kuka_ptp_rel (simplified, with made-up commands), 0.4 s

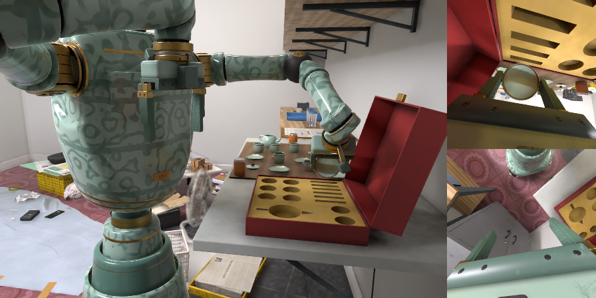R joints 111 43 -82 124 -116 121 -139, 384 -156 260, 0 0 -100, 0 100 0, 110. L joints 105 32 -123 82 137 -132 -146, 487 348 99, -33 62 -71, -88 -47 0, 74. Torso joints 289. Base. Camera 823 -562 362, -61 76 -23, 78 63 1

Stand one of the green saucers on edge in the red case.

L: PTP_REL {A1 -3.45, A2 0.47, A3 0.68, A4 0.06, A5 -3.82, A6 1.83, A7 -0.42}
L: GRIP(64.0)
